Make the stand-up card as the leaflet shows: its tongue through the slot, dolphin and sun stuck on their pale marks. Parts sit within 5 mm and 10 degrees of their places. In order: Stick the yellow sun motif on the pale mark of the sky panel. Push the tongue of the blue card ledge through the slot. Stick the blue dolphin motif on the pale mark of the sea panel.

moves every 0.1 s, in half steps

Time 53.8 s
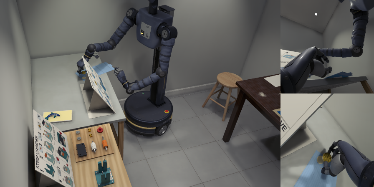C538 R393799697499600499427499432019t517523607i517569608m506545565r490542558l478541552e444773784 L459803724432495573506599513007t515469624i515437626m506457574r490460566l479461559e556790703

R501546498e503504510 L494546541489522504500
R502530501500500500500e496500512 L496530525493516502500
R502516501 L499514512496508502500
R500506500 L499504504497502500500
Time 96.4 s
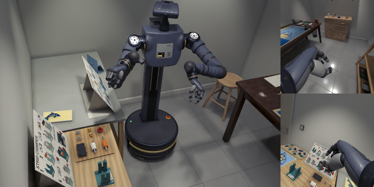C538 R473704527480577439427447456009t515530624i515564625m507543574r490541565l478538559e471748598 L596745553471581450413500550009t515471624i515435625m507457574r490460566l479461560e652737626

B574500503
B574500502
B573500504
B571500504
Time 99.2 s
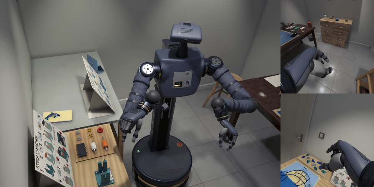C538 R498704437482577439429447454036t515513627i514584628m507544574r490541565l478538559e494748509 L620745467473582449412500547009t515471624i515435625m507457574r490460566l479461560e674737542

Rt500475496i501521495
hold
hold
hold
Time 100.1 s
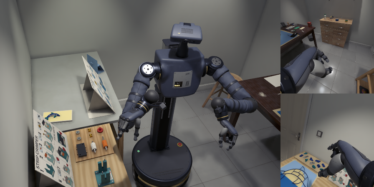C538 R494706441481579441425449457056t515498624i515594627m507544574r490541565l478538559e492749510 L620745467473582449412500547009t515471624i515435625m507457574r490460566l479461560e674737542

R430530572512526487500t500512491i500495498e495524516
R425532576512530487500t501512483i500492487e534538511
R426536574512530487500t501510486i501489482e564542506
R426538574515530486500t501511492i501491485e563534503
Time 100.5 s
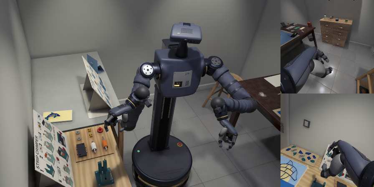C538 R478713457478585452413460470032t516515609i515580614m507544574r490541565l478538559e497756513 L620745467473582449412500547009t515471624i515435625m507457574r490460566l479461560e674737542

R425538576515530486500t500507497i501491493e549524502
R424536578512530487500t500505499i500496499e533516503
R422536576512530487500i501495500e526510502
R423534575514530488500e531502496
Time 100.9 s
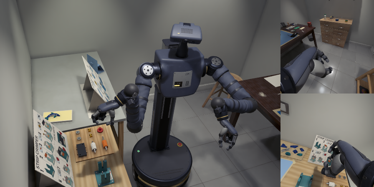C538 R461721473478591464405472486021t516522606i517573608m507544574r490541565l478538559e505760514 L620745467473582449412500547009t515471624i515435625m507457574r490460566l479461560e674737542

R423534575514532488500e536494489
R425536576514530488500t500498500i500498499e535488484
R425536576514530488500t500501499i500496498m500500498r500500498l501501499e530480480
R423538575514528488500t500499500i500499500m499500500r500500501l501501501e525472477
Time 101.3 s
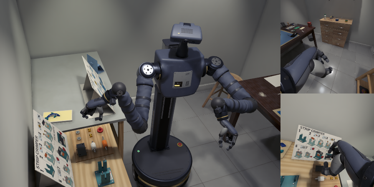C538 R445728490481596477402482505019t516522606i517569607m507544574r490541565l479539559e512758511 L620745467473582449412500547009t515471624i515435625m507457574r490460566l479461560e674737542

R422538574512528487500t500501500i500498500m499500500r500499500l500501500e507472480
R423540575511526488500i500502501m500500501r500500501l500500501e495472484
R423542575512524491500e475484493
R424544573512522491500
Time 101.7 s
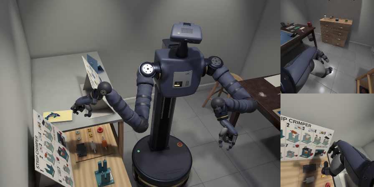C538 R429737506487598488403490522019t516523606i517570607m506543574r490540566l479539560e510752508 L620745467473581449412500547009t515471624i515435625m507457574r490460566l479461560e674737542

R424544570509520492500
R424546570508518493500
R424548570508518493500
R427550570506516495500
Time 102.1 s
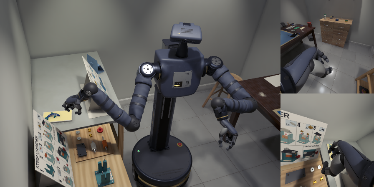C538 R412747521492600496406494535019t516523606i517570607m506544574r490541566l479539560e498754511 L620745467473582449412500547009t515471624i515435625m507457574r490460566l479461560e674737542

R428552568506514495500
R429552567506512495500
R428552566505512496500
R426552567505512496500
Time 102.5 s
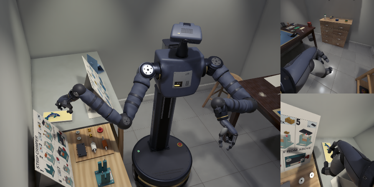C538 R397758535496600501410496543019t516523606i517570607m506544574r490541566l479539560e487755516 L620745467473582449412500547009t515471624i515435625m507457574r490460566l479461560e674737542

R428552568505512496500
R428552568505512496500
R426552567505512496500
R426552567506512495500
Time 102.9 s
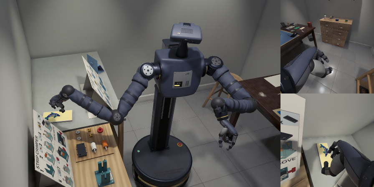C538 R381770549501600504414498551019t516523606i517570607m506544574r490541566l479539560e474754524 L620745467473582449412500547009t515471624i515435625m507457574r490460566l479461560e674737542

R428552568506512495500
R429552567505512496500e439496564
R428552566505512496500e437492573
R428554568505512496500
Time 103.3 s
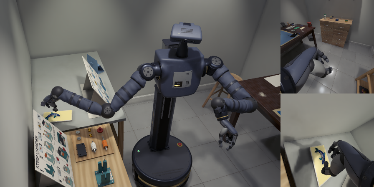C538 R366781564506599508419500558019t516523606i517570607m506544574r490541566l479539560e461752536 L620745467473582449412500547009t515471624i515435625m507457574r490460566l479461560e674737543

R433556562505512496500
R455556539
R480550517
R496534505
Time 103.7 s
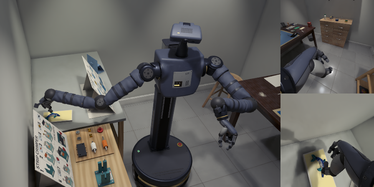C538 R356792573508599510422500563019t516523606i517570607m506544574r490541566l479539560e452748547 L620745467473581449412500547009t515471624i515435625m507457574r490460566l479461560e674737543

R500514500
hold
R500500500500502500500
hold
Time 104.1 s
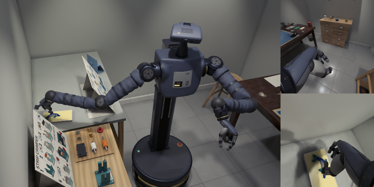C538 R356794573508599510422500563019t516523606i517570607m506544574r490541566l479539560e452748548 L620745467473582449412500547009t515471624i515435625m507457574r490460566l479461560e674737543

R500500500500500500500
R502504501
R502522501
R500540500
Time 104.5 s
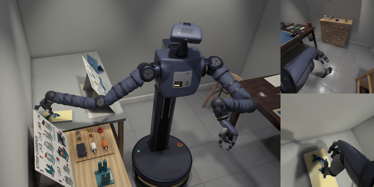C538 R356796573508599510422500563019t516523606i517570607m506544574r490541566l479539560e452749548 L620745467473582449412500547009t515471624i515435625m507457574r490460566l479461560e674737543

R500548500
R500542500
R502536501
R502528501
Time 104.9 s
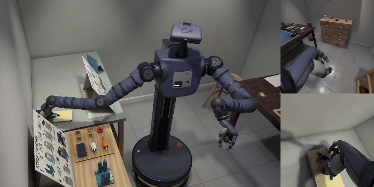C538 R356805573508599510422500563019t516523606i517570607m506544574r490541566l479539560e452751551 L620745467473582449412500547009t515471624i515435625m507457574r490460566l479461560e674737543

R500516500
hold
hold
Ri499501501
Rt501504500i500497501
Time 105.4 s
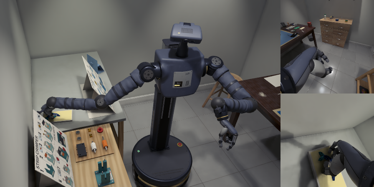C538 R356807573508599510422500563019t516523606i517570607m506544574r490541566l479539560e452751552 L620745467473582449412500547009t515471624i515435625m507457574r490460566l479461560e674737543

Ri500496501
Rt501504500i501496500
Rt500503500i500495500
Rt500502500i500495500
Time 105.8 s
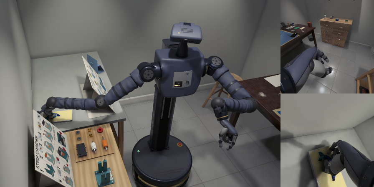C538 R356807573508599510422500563011t517528606i518564607m506544574r490541566l479539560e452751552 L620745467473582449412500547009t515471624i515435625m507457574r490460566l479461560e674737543

Rt500502500i500496501
Rt500503500i500496501
Rt500503500i500496501
Rt500499500i500496500
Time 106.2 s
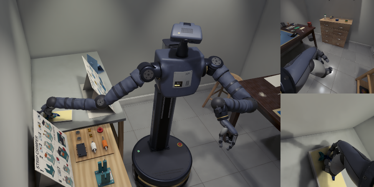C538 R356807573508599510422500563006t517530607i518559608m506544574r490541566l479539560e452751552 L620745467473582449412500547009t515471624i515435625m507457574r490460566l479461560e674737543

Rt500498500i500495500
hold
Rt501500500i500500501
Rt500503499i500499499m500500499r500500499l500500499
Rt500505498i500498498m500500497r500500497l500500497
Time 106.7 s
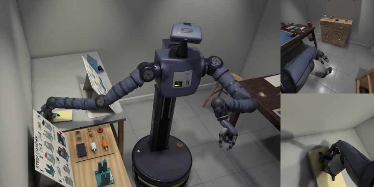C538 R356807573508599510422500563006t518529606i518557608m506544574r490541566l479539559e452751552 L620745467473582449412500547009t515471624i515435625m507457574r490460566l479461560e674737543

hold
Ri501496499m500500497r500500497l501500497
Rm500500497r500500497l501501498
Rm500500497l501501498
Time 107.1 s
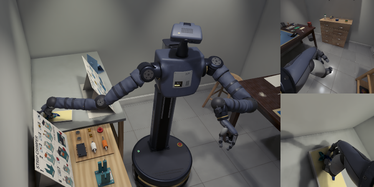C538 R356807573508599510422500563005t518531607i519558608m506544570r490540562l479540556e452751552 L620745467473582449412500547009t515471624i515435625m507457574r490460566l479461560e674737543

Rm500500497r500500497l500500498
hold
R500498500m500500497r500501498l500501498
R500492500
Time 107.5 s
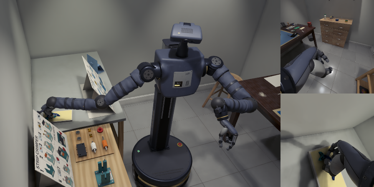C538 R356807573508599510422500563005t518531606i519558608m506544566r490541559l479541553e452751552 L620745467473582449412500547009t515471624i515435625m507457574r490460566l479461560e674737543

R500484500i500496498m500501498
R500472500t499500500i500497498m500501500
R502456501m500500502r500500501l500500501
R505440496
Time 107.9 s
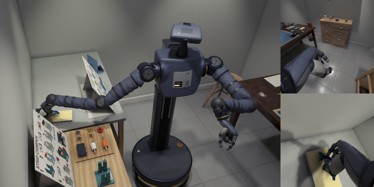C538 R356799573508599510422500563005t517531607i518558608m507544566r490541559l479541553e452750550 L620745467473582449412500547009t515471624i515435625m507457574r490460566l479461560e674737542

R522430484500496503500m500500502l500499502
R541422469501492506500
R557420458500488507500
R563418453500488507500t500502499i501496499r500500501e555516434
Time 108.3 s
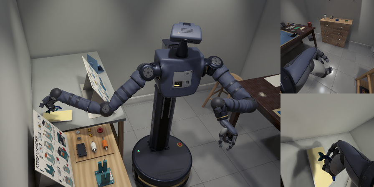C538 R365783566503599510419496558005t517531607i518558608m507544567r490541560l478540555e460753539 L620745467473582449412500547009t515471624i515435625m507457574r490460566l479461560e674737542

R565422451500488507500
R563422453500488507500t500503499i501495498r499500500l500500499
R563422453500488507500t500503498m500500499r499501499l500501499
R563422453500488507500i501494497m500500498r500501498l500501498
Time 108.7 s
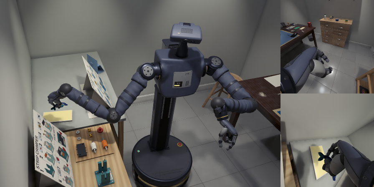C538 R378766556495599510414491551004t518532607i519558609m507544567r490542559l478541554e471756528 L620745467473582449412500547009t515471624i515435625m507457574r490460566l479461560e674737542

R563422453500488507500i501495497r500501498
R563422453500488507500m500500498
R565424451500486507500
R566426450500486507500
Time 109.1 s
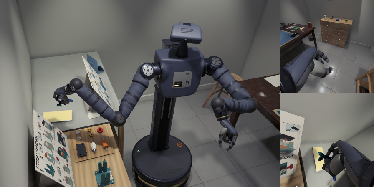C538 R392750546488599509411485542004t518532607i519558609m507544565r490542558l478541553e480756521 L620745467473582449412500547009t515471624i515435625m507457574r490460566l479461560e674737542

R568430446500484510500
R572436444499482512500e539506482
R576444442500482513500
R579448442500480513500
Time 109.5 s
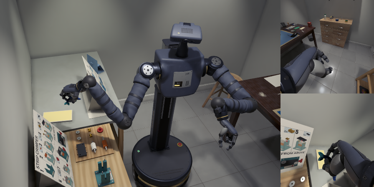C538 R407737534477597506408477530004t518532607i519558609m507544564r490542558l478541553e488757517 L620745467473582449412500547009t515471624i515435625m507457574r490460566l479461560e674737542

R582454439499478514500
R583460437499476514500
R585468434500476517500
R587474435500474517500e560528503
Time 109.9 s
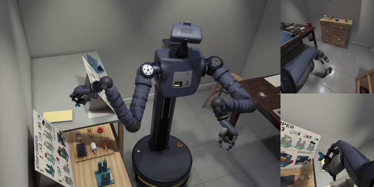C538 R425728521465594500407465514004t518532607i519558609m507544564r490542558l478541553e501760515 L620745467473582449412500547009t515471624i515435625m507457574r490460566l479461560e674737542

R587478435501472518500
R587480435501472518500
R588482434500472517500
R588482434498472519500
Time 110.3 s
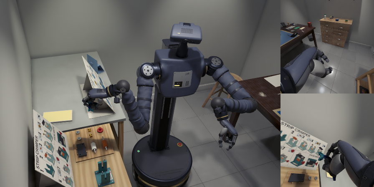C538 R443723507453588492412453496004t518532607i519558609m507544564r490542558l478541553e514766517 L620745467473582449412500547009t515471624i515435625m507457574r490460566l479461560e674737542

R586482432498474519500e550524523
R585482434498474519500e537524523
R585482434501472518500e508524526
R585482434501472518500e502520524
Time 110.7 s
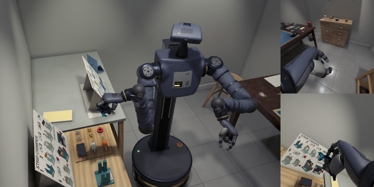C538 R462719493443580481422440480004t518532607i519558609m507544564r490542558l478541553e521771523 L620745467473582449412500547009t515471624i515435625m507457574r490460566l479461560e674737542

R584482436498472519500e494516518
R585482434498472519500e489512512
R585482434500472520500e495506506
R585482434501472518500e492500501
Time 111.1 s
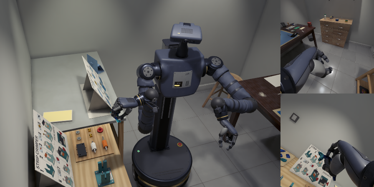C538 R480715479437571469437430466004t518532607i519558609m507544564r490542558l478541553e520773525 L620745467473582449412500547009t515471624i515435625m507457574r490460566l479461560e674737542

R585482434500472517500e484496495
R582480434498472519500e484492491
R582480434498472519500e476488485
R584482433500472520500e483484482
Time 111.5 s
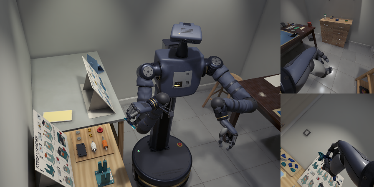C538 R498710465435562455456422456004t518532607i519558609m507544564r490542558l478541553e517772523 L620745467473582449412500547009t515471624i515435625m507457574r490460566l479461560e674737542

R582482434500470520500e484482481
R582480434500470517500e489478479
R582480434500472517500t500501499i501494496r500500499e488476476
R578482436498474519500e499478479
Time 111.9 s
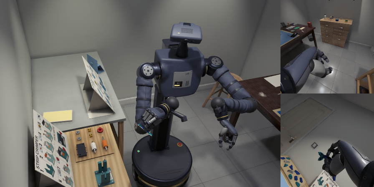C538 R517706451438553442477417449004t518532607i519558608m507544564r490542558l478541553e515767519 L620745467473581449412500547009t515471624i515435625m507457574r490460566l479461560e674737542

R564486448499478514500e505484484
R546488462500482510500
R526492479500490507500
R509496492i500496498m500500501r500500501
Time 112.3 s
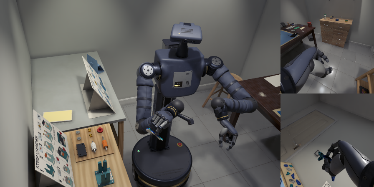C538 R526704444440548436488416447004t519532607i519558608m507544564r490542557l478541553e516764516 L620745467473582449412500547009t515471624i515435625m507457574r490460566l479461560e674737542

R500500497500498500500t499501499m500500502l501500501
R498500499r500500502
Rm500500502r500499502l501499502
hold
hold
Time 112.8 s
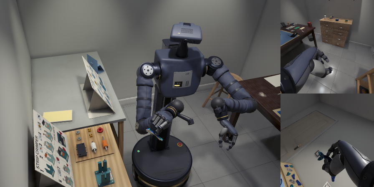C538 R526704443440548436488416447004t518532607i518558608m507544567r490541560l479540554e516764516 L620745467473582449412500547009t515471624i515435625m507457574r490460566l479461560e674737542

B496500497
B488500493
B479500488
B471500483
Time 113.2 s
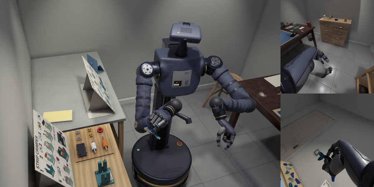C538 R522704448439549437488416447004t518532607i518558608m507544567r490541560l479540555e514764521 L617745470472582450413500549009t515471624i515435625m507457574r490460566l479461560e672737545

B463501477
L498498503 B456501472
R498498503 B449501470
B443502468
